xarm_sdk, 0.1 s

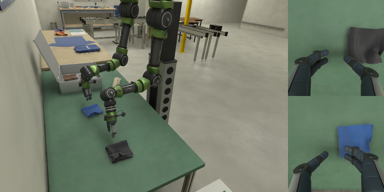R 500 -64 91, 1 4 -100, -19 98 3, 39, tips 0 -28 146, 12 28 147, -12 28 147. L 451 373 74, 2 -2 -100, 9 100 -2, 38, tips 0 28 146, 12 -27 147, -12 -27 147. Base. Camera 687 1165 817, -42 -75 -51, -88 47 4
right.set_servo_cartesian([500.5, -64.3, 90.9, 178.0, 0.7, -169.2])
right.set_gripper_position(262)
right.move_thumb(0.0, -28.3, 145.8)
right.move_index(11.5, 27.6, 146.8)
right.move_middle(-11.5, 27.6, 147.0)
left.set_servo_cartesian([450.7, 373.1, 74.1, -179.0, 1.1, 174.9])
left.set_gripper_position(255)
left.move_thumb(0.0, 28.1, 145.7)
left.move_index(11.5, -26.7, 147.2)
left.move_middle(-11.5, -27.2, 146.9)
base.move(0.0, 0.0, 0.0)

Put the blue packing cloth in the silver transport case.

right.set_servo_cartesian([496.1, -43.8, 73.2, 177.0, 0.3, -169.2])
right.set_gripper_position(264)
right.move_thumb(0.0, -27.5, 145.8)
right.move_index(11.5, 27.1, 146.7)
right.move_middle(-11.5, 27.8, 147.0)
left.set_servo_cartesian([448.4, 407.0, 68.1, -181.4, 0.2, 178.3])
left.set_gripper_position(264)
left.move_index(11.5, -26.9, 147.1)
left.move_middle(-11.5, -27.7, 146.8)
base.move(0.0, 0.1, 0.0)
